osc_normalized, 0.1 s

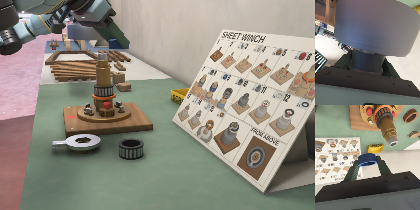R 611 -93 1038, 66 26 -71, -37 93 0, 51. L 581 301 1099, 19 -96 -21, 98 20 -1, 81. Base. Camera 459 -929 1110, 29 92 -27, 96 -29 1

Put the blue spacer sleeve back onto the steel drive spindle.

[-0.055, 0.129, 0.005, -0.002, 0.001, 0.030, 0.26, 0.000, 0.000, 0.000, 0.000, 0.000, 0.000, -0.30, 0.000, 0.000, 0.000]
